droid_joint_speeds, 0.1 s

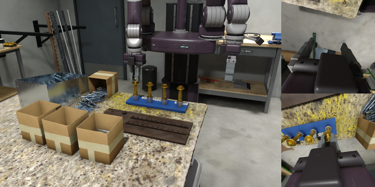R joints -14 19 37 111 -1 12 15, 350 -119 133, 1 0 -100, -1 -100 0, 18. L joints 19 13 31 103 0 32 -109, 388 305 215, 0 0 -100, -100 0 0, 94. Torso joints 910. Base. Camera 1328 311 509, -85 -35 -39, -37 93 -2

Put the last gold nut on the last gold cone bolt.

[0.02, -0.01, 0.01, -0.01, 0.02, 0.00, 2.05, 0.89, 0.00, 0.00, 0.00, 0.00, 0.00, 0.00, 0.00, 0.00, 0.000, 0.000, 0.000, 0.00]
